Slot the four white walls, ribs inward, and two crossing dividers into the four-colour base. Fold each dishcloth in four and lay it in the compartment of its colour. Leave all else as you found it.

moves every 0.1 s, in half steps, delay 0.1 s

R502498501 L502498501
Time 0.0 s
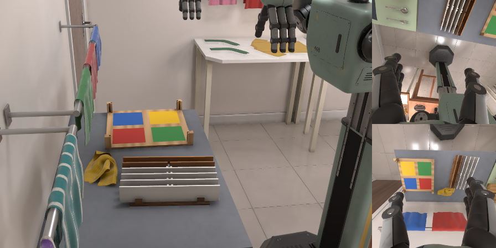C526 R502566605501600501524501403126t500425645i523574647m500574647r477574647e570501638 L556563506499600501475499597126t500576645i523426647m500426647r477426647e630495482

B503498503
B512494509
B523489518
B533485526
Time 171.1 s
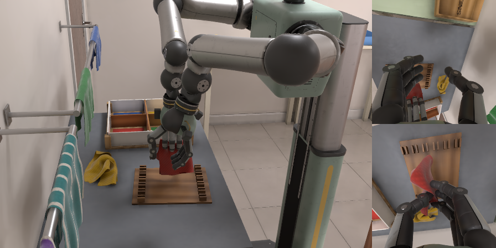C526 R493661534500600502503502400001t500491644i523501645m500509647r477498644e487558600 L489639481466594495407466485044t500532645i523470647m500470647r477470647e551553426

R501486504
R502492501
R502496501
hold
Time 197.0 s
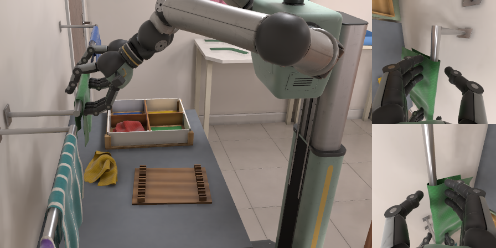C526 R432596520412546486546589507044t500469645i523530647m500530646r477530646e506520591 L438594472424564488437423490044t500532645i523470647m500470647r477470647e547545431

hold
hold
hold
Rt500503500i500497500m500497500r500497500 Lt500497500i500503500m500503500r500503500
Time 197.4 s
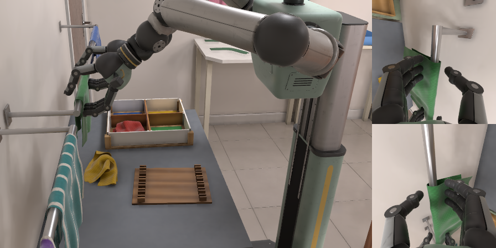C526 R431596520413547486547588507044t500469645i523530647m500530646r477530646e506521591 L438594472424564488436424490044t500532645i523470647m500470647r477470647e546545431

Rt500505500i500495500m500495500r500496500 Lt500495500i500505500m500505500r500505500
Rr500496500 Li500505500m500505500r500505500
Rt500505500i500495500m500495500r500496500 Lt500495500i500505500m500505500r500505500
Rt500505500i500495500m500496500r500496500 Lt500495500i500505500m500505500r500505500
Rt500505500i500495500m500496500r500496500 Lt500495500i500505500m500505500r500505500
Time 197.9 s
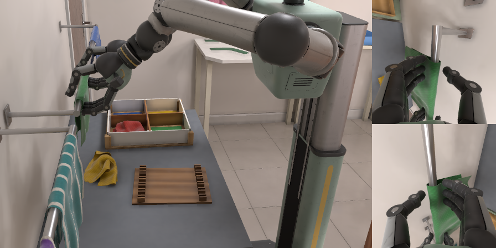C526 R431596520413547486547588507034t500473645i523525646m500525646r477526646e506521591 L438594472424564488436424490035t500527645i523475647m500475647r477475647e546545431

Rt500505500i500495500m500496500r500496500 Lt500495500i500505500m500505500r500505500
Rt500505500i500495500m500496500r500496500 Lt500495500i500505500m500505500r500505500
Rt500504500i500495500m500496500r500496500 Lt500495500i500505500m500505500r500505500
Rt500504500i500495500m500496500r500496500 Lt500495500i500505500m500505500r500505500
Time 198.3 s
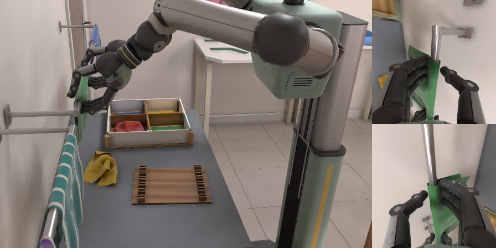C526 R431596520413547486547588507024t500479645i523519647m500520646r477521646e506521591 L438594472424564488436424490023t500522645i523481647m500481647r477481647e546545431

Rt500504500i500495500m500496500r500496500 Lt500495500i500505500m500505500r500505500
Rt500504500i500495500m500496500r500496500 Lt500495500i500506500m500505500r500505500
Rt500505500i500494499m500495500r500496500 Lt500495500i500506500m500506500r500506500
Ri500493499m500495500r500496500 Lt500495500i500507500m500506500r500506500
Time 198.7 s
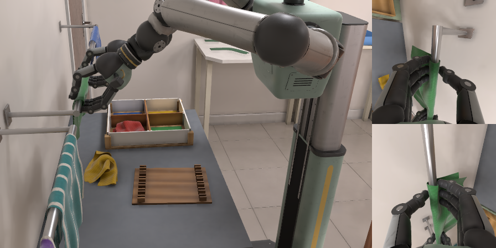C526 R431596520413547486547588507017t500482645i523516647m500517647r477517646e506521591 L438594472424564488436424490015t500517645i523485647m500485647r477485647e546545431

Rt500501500i500493499m500494500r500495500 Lt500499499i500508499m500507499r500507499
Ri500497499m500493499r500494500 Lt500499499i500509498m500504498r500508498
Rt500501499m500492499r500493500 Li500505498r500509498
Rm500496499r500492499
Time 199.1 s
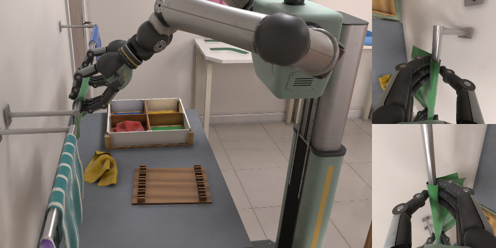C526 R432597520413547486547588507017t500481646i523515648m500515648r477516648e506521591 L438595472425565488436424490015t500519646i523487649m500486648r477487648e546546431

Rt500504498i500496498m500496498r500496498 Lt500495498i500506498m500504499r500505498
Rt500508497i500495498m500494497r500495497 Lt500492497i500508497m500506498r500506497
Rt500511497i500493498m500493497r500493497 Lt500489496i500509497m500508498r500508497
Rt500512496m500492497r500492497
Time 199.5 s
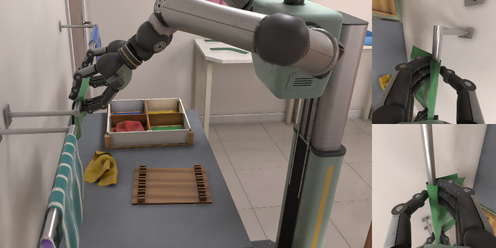C526 R432597520413547486547588508016t500481645i523514647m500515648r477515648e506521591 L438595472425565488436424490014t500518645i523488648m500487647r477488648e546546431

Lr500508497
hold
hold
Ri500492497
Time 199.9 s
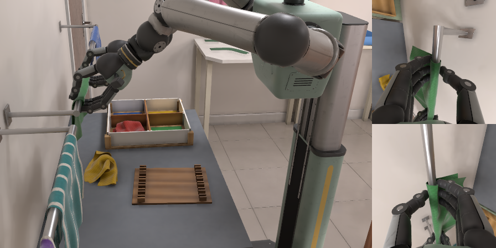C526 R432597520413547486547588507015t500482645i523514648m500515648r477515648e506521591 L438595472425565488436424490014t500518645i523488648m500487648r477488648e546546431

R501496504 L501492504
R503496503 L503492503
R503494503
R505494503 L505490503
